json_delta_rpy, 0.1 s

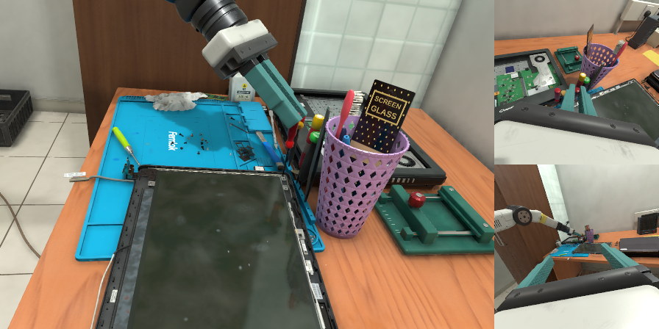R 562 -24 256, 30 95 -7, 95 -30 1, 110. L 802 688 116, 78 15 -61, 19 -98 0, 11. Camera 1042 243 343, -48 69 -54, 77 62 12

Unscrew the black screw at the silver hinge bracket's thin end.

{"right": {"position": {"x": 0.4, "y": -0.1, "z": -0.2}}, "left": {"position": {"x": -0.4, "y": -0.7, "z": -0.1}, "rotation": {"roll": 0.1, "pitch": -0.3, "yaw": 4.1}, "grip": 0.00}}
